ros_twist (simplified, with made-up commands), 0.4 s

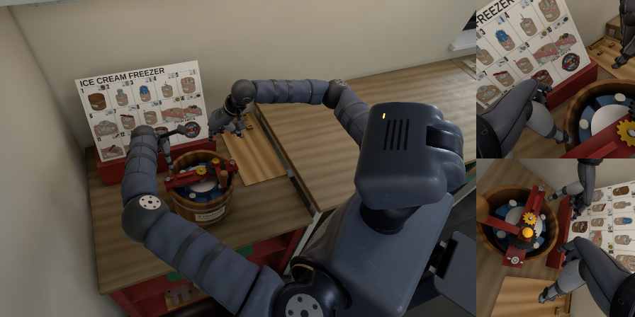R 565 -160 267, -11 -29 -95, 73 62 -27, 68, tips 15 -10 124, 15 102 125, 6 44 74, -10 40 66, -21 39 60. L 679 1 223, -19 -13 -97, -81 58 8, 69, tips 15 10 123, 15 -104 124, 6 -44 74, -9 -40 66, -21 -39 60. Base. Camera 101 396 1063, 36 -51 -78, -76 -64 6

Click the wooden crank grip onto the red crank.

right_twist: {linear: {x: 0.000, y: 0.000, z: 0.000}, angular: {x: 0.00, y: 0.00, z: 0.00}}
right_gripper: {position: 0.068}
right_thumb: {thumb_x: 0.000, thumb_y: 0.000, thumb_z: 0.000}
right_index: {index_x: 0.000, index_y: 0.000, index_z: 0.000}
right_middle: {middle_x: 0.000, middle_y: 0.000, middle_z: 0.000}
right_ring: {ring_x: 0.000, ring_y: 0.000, ring_z: 0.000}
right_little: {little_x: 0.000, little_y: 0.000, little_z: 0.000}
left_twist: {linear: {x: -0.012, y: -0.026, z: -0.016}, angular: {x: 0.03, y: 0.08, z: 0.02}}
left_gripper: {position: 0.069}
left_thumb: {thumb_x: 0.000, thumb_y: 0.000, thumb_z: 0.000}
left_index: {index_x: 0.000, index_y: 0.000, index_z: 0.000}
left_middle: {middle_x: 0.000, middle_y: 0.000, middle_z: 0.000}
left_ring: {ring_x: 0.000, ring_y: 0.000, ring_z: 0.000}
left_little: {little_x: 0.000, little_y: 0.000, little_z: 0.000}
cmd_vel: {linear: {x: 0.000, y: 0.000}, angular: {z: 0.000}}
